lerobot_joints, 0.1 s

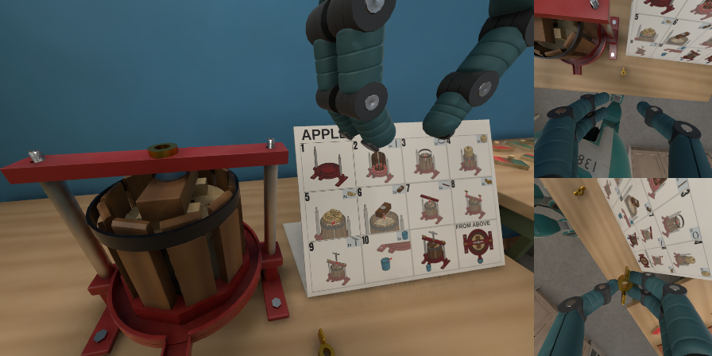R joints 95 93 -77 111 -74 89 -125, 400 -360 331, 0 0 -100, 96 -28 0, 9, tips 0 -13 144, 12 14 146, -12 12 146. L joints 103 22 -64 102 -82 99 24, 316 -81 326, -1 0 -100, 21 -98 0, 38, tips 0 28 146, 12 -27 147, -12 -27 147. Torso joints 482. Base. Head 0 28. Camera 199 0 345, 88 0 -47, 0 -100 0
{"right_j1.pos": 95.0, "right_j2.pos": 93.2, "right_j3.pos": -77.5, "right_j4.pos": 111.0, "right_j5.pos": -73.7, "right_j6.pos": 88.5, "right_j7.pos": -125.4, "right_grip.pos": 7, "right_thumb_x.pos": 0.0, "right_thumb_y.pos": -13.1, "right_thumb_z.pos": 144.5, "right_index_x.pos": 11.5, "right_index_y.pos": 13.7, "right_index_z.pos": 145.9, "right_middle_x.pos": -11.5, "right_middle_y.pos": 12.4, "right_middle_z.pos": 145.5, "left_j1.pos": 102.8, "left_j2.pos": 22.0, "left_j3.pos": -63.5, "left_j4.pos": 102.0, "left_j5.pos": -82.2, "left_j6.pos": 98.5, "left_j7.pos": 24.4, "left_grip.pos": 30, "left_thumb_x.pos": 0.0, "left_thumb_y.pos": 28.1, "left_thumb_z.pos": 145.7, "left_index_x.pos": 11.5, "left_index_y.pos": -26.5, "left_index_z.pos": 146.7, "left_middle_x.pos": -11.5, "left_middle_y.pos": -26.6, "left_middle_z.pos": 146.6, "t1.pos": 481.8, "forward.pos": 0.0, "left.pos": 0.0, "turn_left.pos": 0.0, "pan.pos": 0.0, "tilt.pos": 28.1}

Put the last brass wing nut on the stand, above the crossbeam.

{"right_j1.pos": 95.0, "right_j2.pos": 93.1, "right_j3.pos": -77.5, "right_j4.pos": 110.9, "right_j5.pos": -73.7, "right_j6.pos": 88.5, "right_j7.pos": -125.4, "right_grip.pos": 0, "right_thumb_x.pos": 0.0, "right_thumb_y.pos": 3.9, "right_thumb_z.pos": 136.4, "right_index_x.pos": 11.5, "right_index_y.pos": -2.3, "right_index_z.pos": 138.8, "right_middle_x.pos": -11.5, "right_middle_y.pos": -0.7, "right_middle_z.pos": 139.6, "left_j1.pos": 102.1, "left_j2.pos": 21.8, "left_j3.pos": -64.1, "left_j4.pos": 102.3, "left_j5.pos": -83.0, "left_j6.pos": 98.0, "left_j7.pos": 24.5, "left_grip.pos": 30, "left_thumb_x.pos": 0.0, "left_thumb_y.pos": 28.3, "left_thumb_z.pos": 145.8, "left_index_x.pos": 11.5, "left_index_y.pos": -26.1, "left_index_z.pos": 146.2, "left_middle_x.pos": -11.5, "left_middle_y.pos": -26.8, "left_middle_z.pos": 146.9, "t1.pos": 481.9, "forward.pos": 0.0, "left.pos": -0.1, "turn_left.pos": 0.0, "pan.pos": 0.0, "tilt.pos": 28.1}
